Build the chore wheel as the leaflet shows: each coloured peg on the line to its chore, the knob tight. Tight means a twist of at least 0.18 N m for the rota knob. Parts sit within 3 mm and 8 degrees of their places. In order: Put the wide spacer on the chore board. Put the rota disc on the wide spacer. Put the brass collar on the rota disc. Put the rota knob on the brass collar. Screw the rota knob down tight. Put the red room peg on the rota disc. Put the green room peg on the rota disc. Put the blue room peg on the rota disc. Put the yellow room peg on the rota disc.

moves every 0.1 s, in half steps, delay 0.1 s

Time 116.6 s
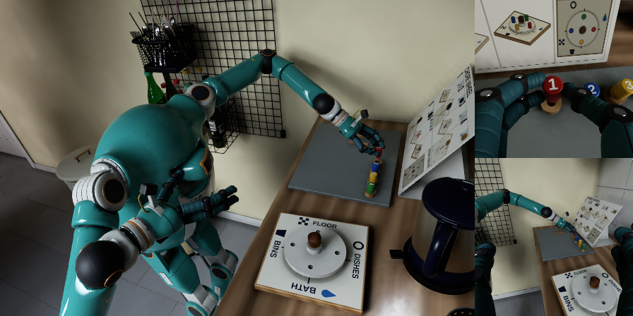C536 R467607378561508579579496439126t500425646i512574647m488574647e392666334 L592672480566558453442500418016t500516645i512483646m488483646e510618563

L471420458500518500500
L459440441501520503500
L451454430500522500500
L446474423500524500500
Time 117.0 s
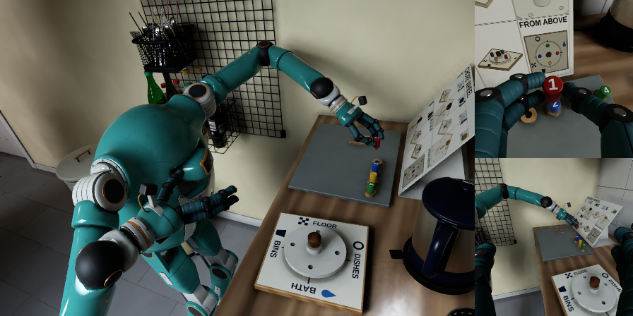C536 R467607378561508579579496439126t500425646i512574647m488574647e392666334 L586658471560559446433500426016t500516645i512483646m488483646e509610563

L443484420500524500500
L443492420499526502500
L444494418497528501500e523498466
L444494418498528499500e523494460
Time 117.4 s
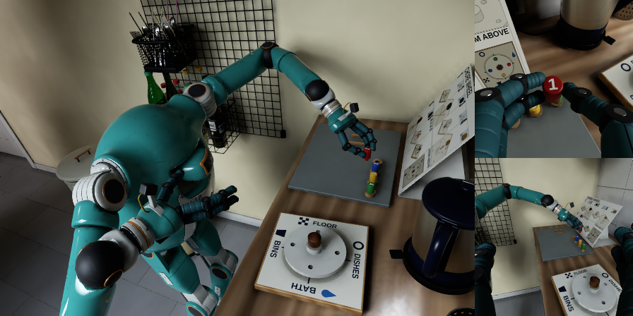C536 R467607378561508579579496439126t500425646i512574647m488574647e392666334 L572654451547559434419500442016t500516645i512483646m488483646e513610558

L443494420500528500500e524500458
L443494420500530500500
L443500420500530500500
L444500418500530500500
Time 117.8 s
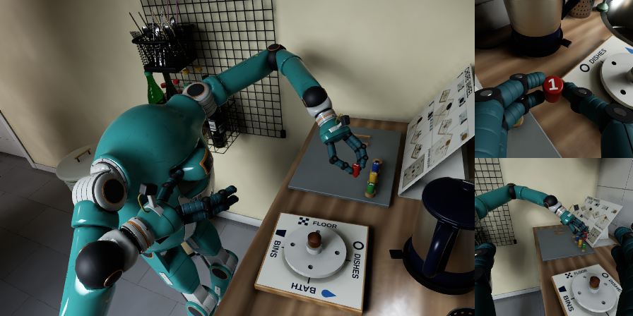C536 R467607378561508579579496439126t500425646i512574647m488574647e392666334 L559653433532559425408500461016t500516645i512483646m488483646e518610549

L444500418499530502500
L443500420497528501500e522506440
L443502420498528499500
L444504418500528500500
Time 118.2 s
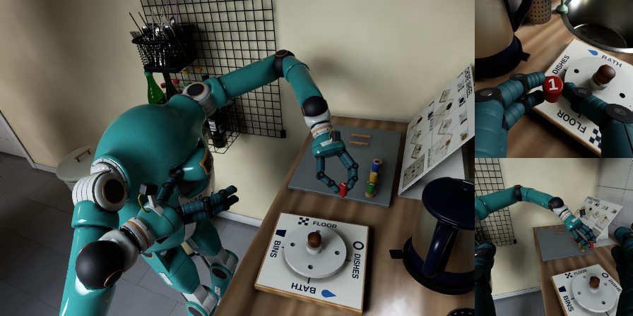C536 R467607378561508579579496439126t500425646i512574647m488574647e392666334 L548653417516558421402500480016t500516645i512483646m488483646e524612536

L444506418500526500500
L443506420500524500500
L443510420498524499500
L447520421498522499500
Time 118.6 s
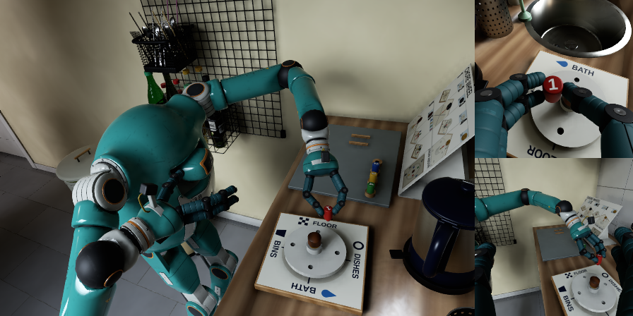C536 R467607378561508579579496439126t500425646i512574647m488574647e392666334 L533654396498559419400500503016t500516645i512483646m488483646e528616520

L448536427500520500500e500528425
L456554439500518500500e498536435
L468568456500514500500
L483566476500510500500
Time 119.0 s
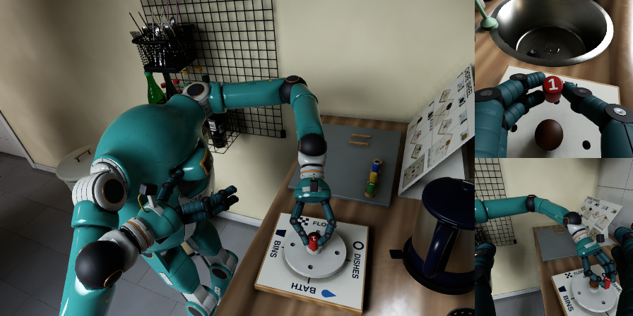C536 R467607378561508579579496439126t500425646i512574647m488574647e392666334 L522664381486559420402500518016t500516645i512483646m488483646e528623504

L494546490498508499500
L499524497
hold
hold
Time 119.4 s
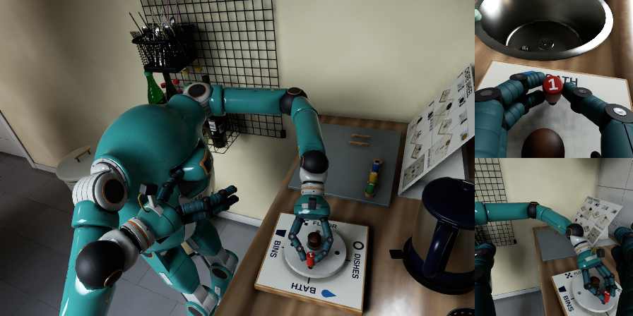C536 R467607378561508579579496439126t500425646i512574647m488574647e392666334 L521672379482558421403501522016t500516645i512483646m488483646e527632500

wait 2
L499502502503500499500
L499506502
L499506502504500497500
L499508502
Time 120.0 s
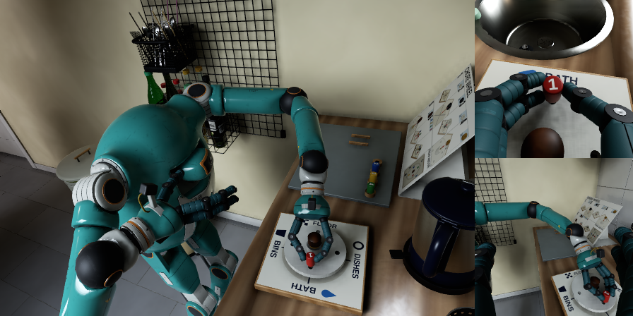C536 R467607378561508579579496439126t500425646i512574647m488574647e392666334 L521673379482559421403501522016t500516645i512483646m488483646e527631499

L498506499503500499500
L498508499
L500508500
L502510501
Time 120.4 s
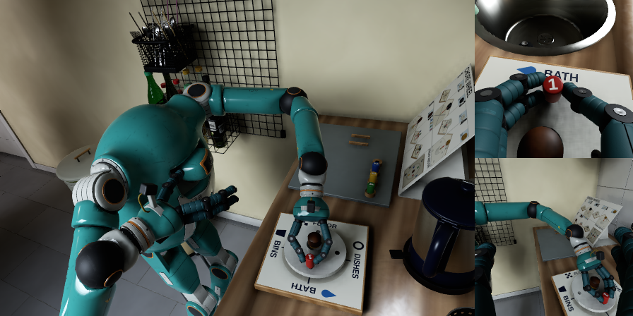C536 R467607378561508579579496439126t500425646i512574647m488574647e392666334 L520674379483561423403501522016t500516645i512483646m488483646e527631499

L500508500
L500508500
L500510500
L500510500
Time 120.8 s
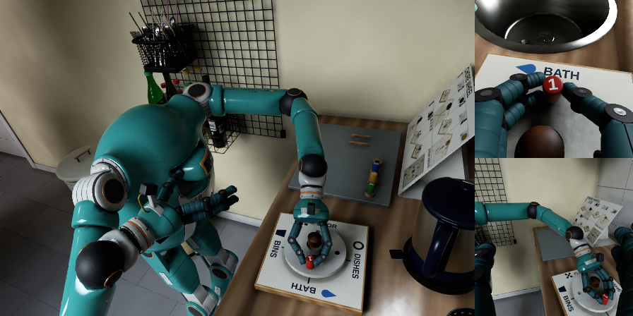C536 R467607378561508579579496439126t500425646i512574647m488574647e392666334 L520676379483561423403501522016t500516645i512483646m488483646e527632499

hold
hold
Lt500497499i500503499m500503499
Lt500499500i500500501m500501500
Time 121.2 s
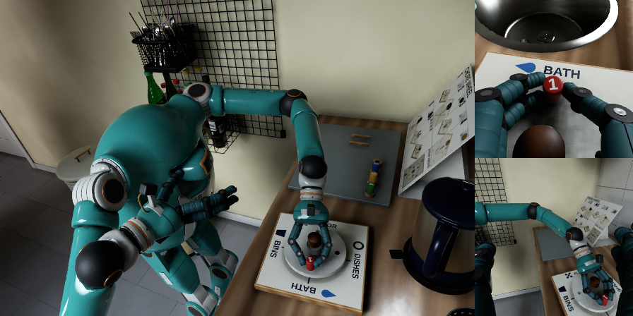C536 R467607378561508579579496439126t500425646i512574647m488574647e392666334 L520677379483561422403502522016t500516645i512483646m488483646e527633499

Lt500501500i500498500m500498500
Lt500503500i500497500m500497500
Lt500504499i500496499m500495500
Lt500508500i500494500m500492501
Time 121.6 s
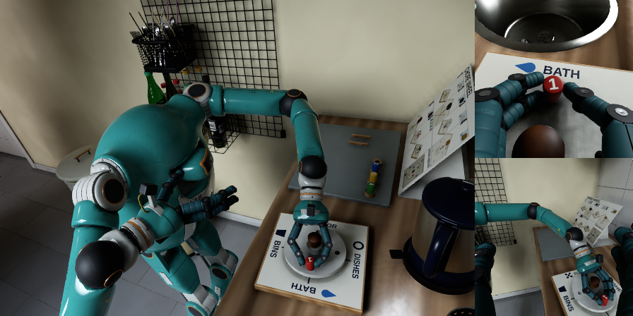C536 R467607378561508579579496439126t500425646i512574647m488574647e392666334 L520677379483561422403501522020t500519646i512481647m488482646e527633499

Lm500490501
Lm500489501
Lm500490501
Li500499500
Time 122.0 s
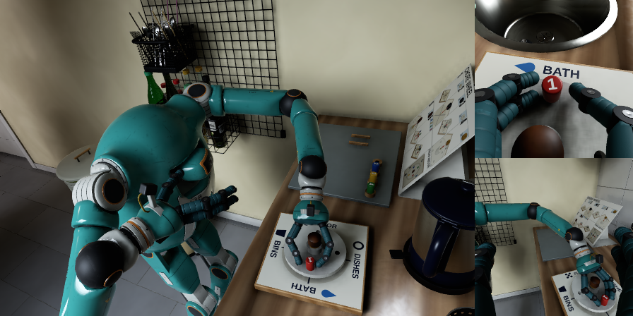C536 R467607378561508579579496439126t500425646i512574647m488574647e392666334 L520677379483561423403501522033t500526646i512476646m488475646e527633499

L502492501m500494502
L502472501
L507448508500492500500m500501501
L517432524500478500500m500505499
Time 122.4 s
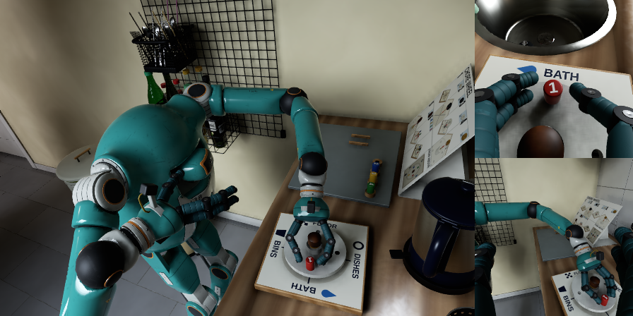C536 R467607378561508579579496439126t500425646i512574647m488574647e392666334 L521673380484561422402501521037t500526646i512475647m488469647e527631499

L528438540499470502500m500506499
L536460550499466502500
L540482555502464501500
L540492552500464500500
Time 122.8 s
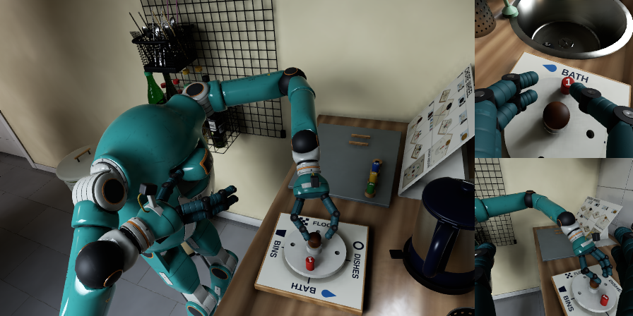C536 R467607378561508579579496439126t500425646i512574647m488574647e392666334 L528662389502561421400501498034t500526646i512475647m488474647e528618508

L537498548500462500500
L533500547499462502500
L534498545499462502500
L533502542500464500500e499506521
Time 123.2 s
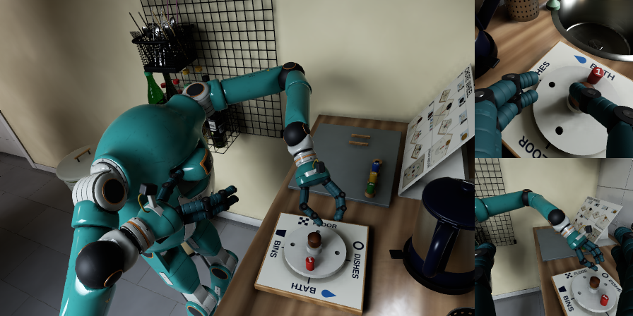C536 R467607378561508579579496439126t500425646i512574647m488574647e392666334 L535661399522560423404501473034t500526646i512475647m488475647e528617517

L531504541500464500500e499504515
L531504541500462500500
L532502540500462500500
L530502539500464500500
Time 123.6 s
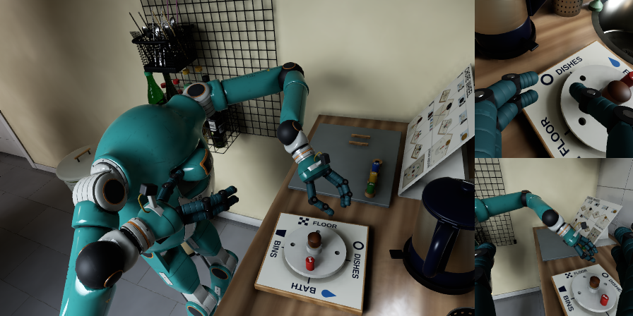C536 R467607378561508579579496439126t500425646i512574647m488574647e392666334 L544662410545560434417500444034t500526646i512475647m488475647e528619522

L530506539500464500500
L532504540501462498500
L532504540501464498500
L531506541500464500500
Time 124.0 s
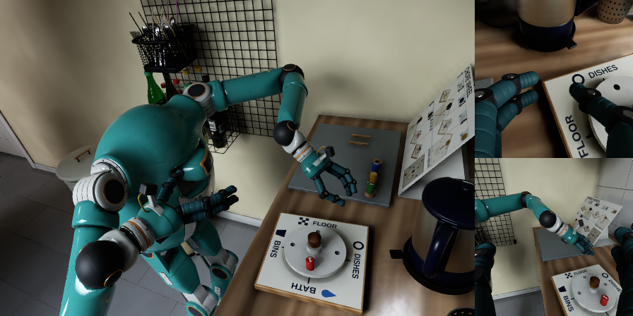C536 R467607378561508579579496439126t500425646i512574647m488574647e392666333 L551662419562559448436500423034t500526646i512475647m488475647e528620522

L533508542500462500500e500500491
L535508543500462500500
L538508545501464498500
L539512548503464499500
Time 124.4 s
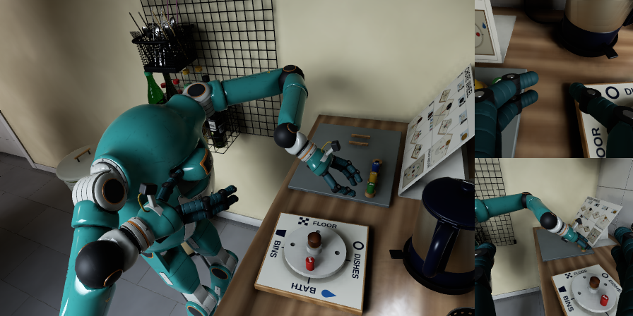C536 R467607378561508579579496439126t500425646i512574647m488574647e392666334 L559664429574559467460499409034t500526646i512475647m488475647e528621521

L542516551500462500500
L545522555500464500500
L539530548501470498500
L528534533501476498500
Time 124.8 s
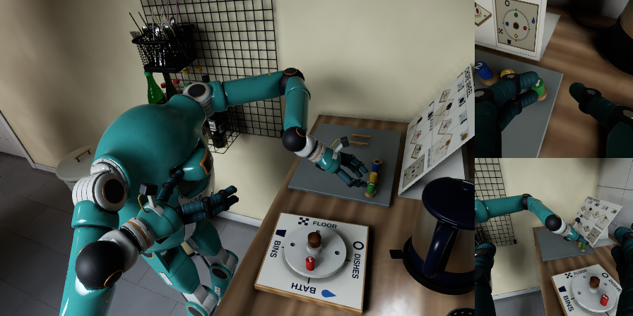C536 R467607378561508579579496439126t500425646i512574647m488574647e392666334 L569668441580559488486500401034t500526646i512475647m488475647e528624521

L514528518500486500500
L506512507
hold
L500500500
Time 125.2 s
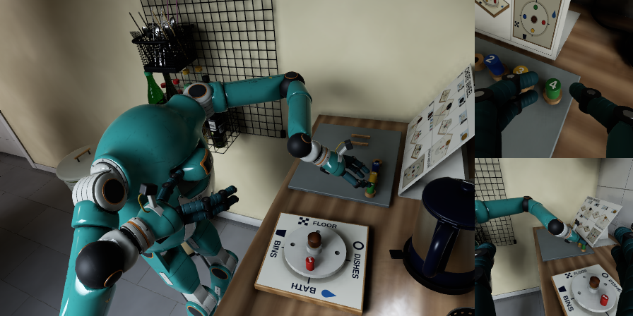C536 R467607378561508579579496439126t500425646i512574647m488574647e392666334 L572672445581559495494499400034t500526646i512475647m488475647e528627521

R500500500
L503508499
L510520498
L514528498
L514530498
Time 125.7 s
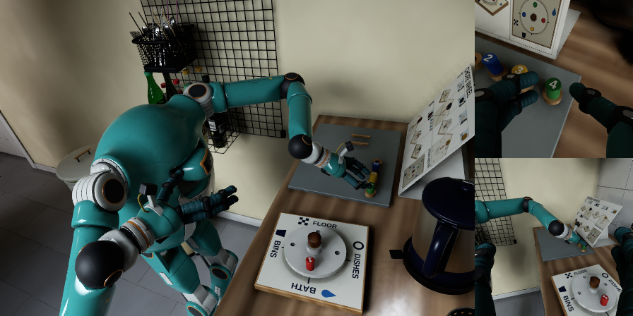C536 R467607378561508579579496439126t500425646i512574647m488574647e392666334 L573675444581559495495500400034t500526646i512475647m488475647e528628521

L512528499
L509522500
L506512501
hold
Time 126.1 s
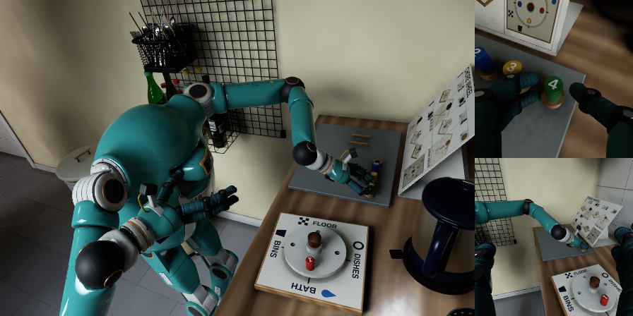C536 R467607378561508579579496439126t500425646i512574647m488574647e392666334 L576680444581559495494500400034t500526646i512475647m488475647e528631520

hold
L500500500
hold
Lt500495500i500505500m500505500
hold
Lt500495500i500505500m500505500
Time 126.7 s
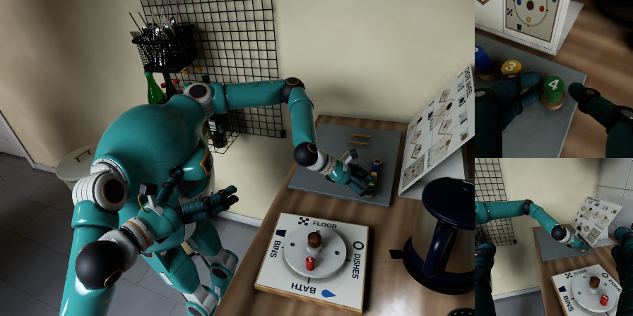C536 R467607378561508579579496439126t500425646i512574647m488574647e392666334 L576681444581559495494499400030t500524646i512477647m488477647e528631520

Lt500495500i500505500m500505500
Lt500495500i500505500m500505500
Lt500495500i500505500m500505500
Lt500499500i500501500m500505500
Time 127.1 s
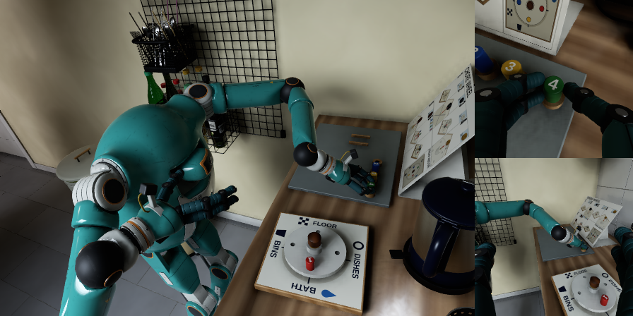C536 R467607378561508579579496439126t500425646i512574647m488574647e392666334 L576681444581559495494499400019t500518646i512482647m488482647e528631520

Lt500497499i500502499m500501499
Lt500494497i500504498m500503498
Lt500491496i500506498m500505498
hold
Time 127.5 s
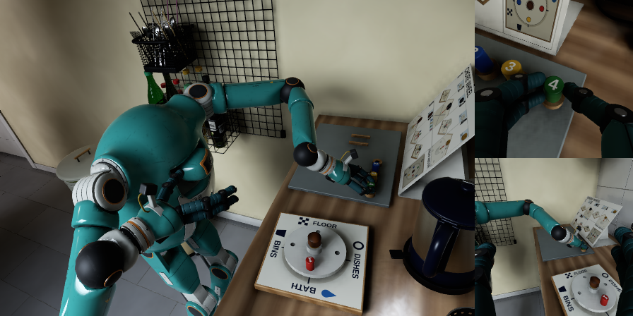C536 R467607378561508579579496439126t500425646i512574647m488574647e392666334 L576681444581559495494499400017t500517645i512483646m488483646e528631520

Li500506498
L500492500t500493498
L500476500
L494456490502502501500e503470495
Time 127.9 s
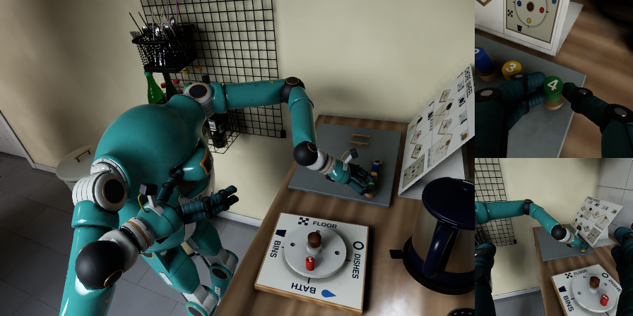C536 R467607378561508579579496439126t500425646i512574647m488574647e392666334 L576680444581559495494499400016t500517645i512483646m488484646e528631520

L481440471502506501500e501462483
L465442448500510500500e502470468
L452458429500514500500
L444476418500516500500
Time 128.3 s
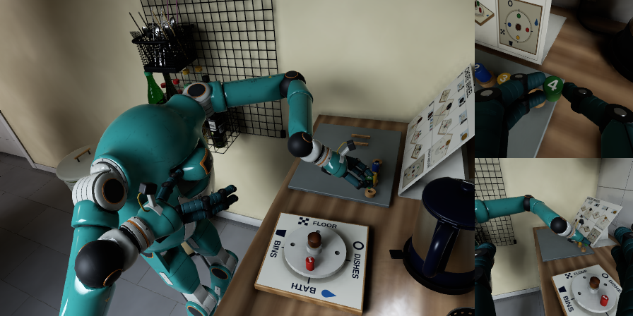C536 R467607378561508579579496439126t500425646i512574647m488574647e392666334 L570668436580559491489500401016t500517645i512483646m488484646e528624517

L442480413500518500500
L440490412500520500500
L439498414500520500500
L439502414498520499500
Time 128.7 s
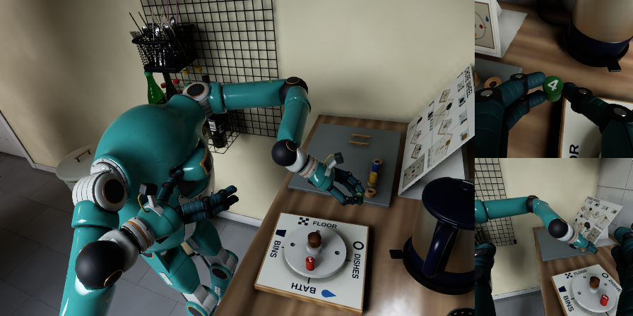C536 R467607378561508579579496439126t500425646i512574647m488574647e392666334 L557665416578559480475500403016t500517645i512483646m488484646e528624503

L440506412498518499500
L441512414500516500500
L442518417500516500500
L451524430500514500500
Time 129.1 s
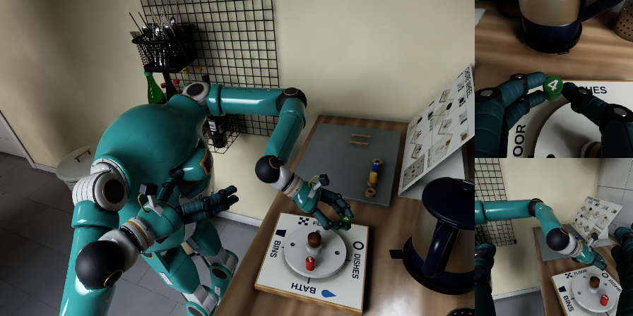C536 R467607378561508579579496439126t500425646i512574647m488574647e392666334 L544667397575559470462500407016t500517645i512483646m488484646e525626487

L467528453500508500500
L483524476
L494512493497502501500
hold
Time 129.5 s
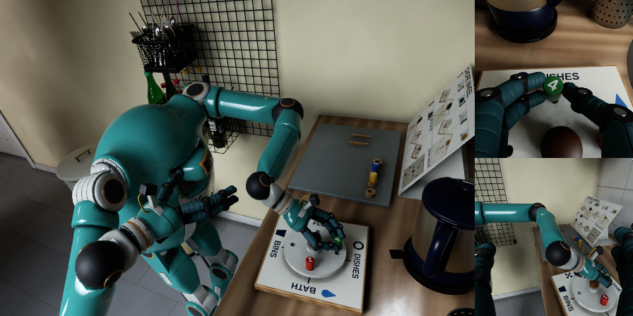C536 R467607378561508579579496439126t500425646i512574647m488574647e392666334 L537672388573559466458500409016t500517645i512483646m488484646e521629477

hold
L500500500
L499500497502500501500
L497500496505500504500
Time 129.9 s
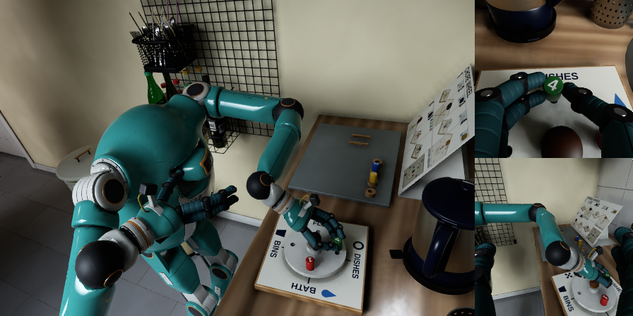C536 R467607378561508579579496439126t500425646i512574647m488574647e392666334 L538672388573559465457499410016t500517645i512483646m488484646e521629478

L498500495506500507500
L498502495506500510500
L498504495506500507500
L499506497
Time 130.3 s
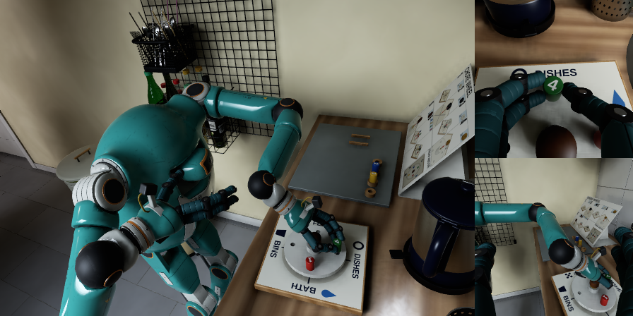C536 R467607378561508579579496439126t500425646i512574647m488574647e392666334 L537672387569564468457501410016t500517645i512483646m488484646e520629476

L500510500
L500512500
L500512500
L497512501
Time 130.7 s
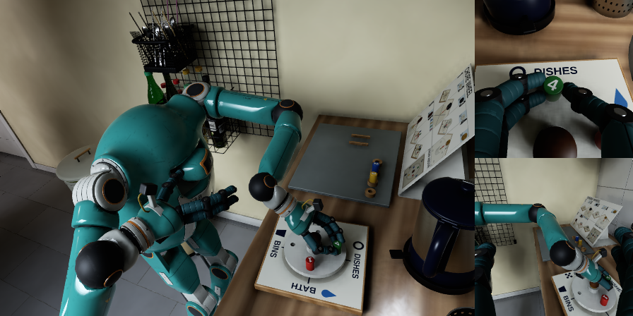C536 R467607378561508579579496439126t500425646i512574647m488574647e392666334 L537674387569565468457501410016t500516645i512483646m488484646e520629476

L500498500
hold
Li500507498m500504499
hold
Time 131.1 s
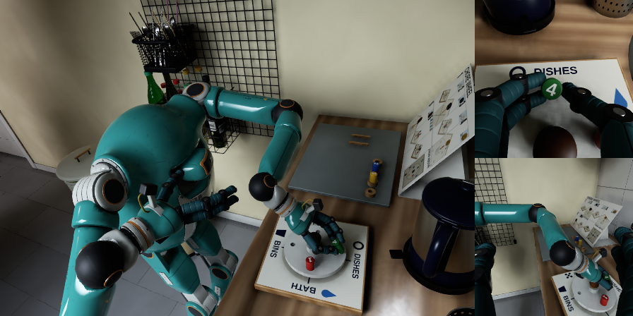C536 R467607378561508579579496439126t500425646i512574647m488574647e392666334 L537674387569565468457501410014t500515645i512484646m488485646e520629476

hold
hold
L500494500
L500486500
